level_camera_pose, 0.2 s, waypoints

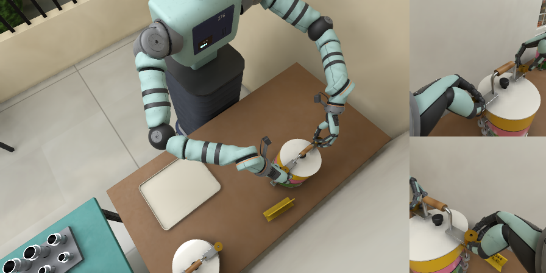R 237 819 238, 41 84 36, 66 0 -75, 16, tips 13 26 104, 20 58 106, 3 51 103. L 376 815 358, -49 84 -24, -43 1 90, 3, tips 12 -34 102, 17 -39 101, 9 -60 107. Base. Camera 1020, -5 90 43, 100 6 0
R559705310541584536566500425016t500500500i500500500m500500500 L594704340451584476457501590003t500500500i500500500m500500500 B500500500

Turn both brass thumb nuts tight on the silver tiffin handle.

R559704309541584536566500425018t499500500i499501500m500502500 L595704340451584477457500590006t500502500i500498500m501498500
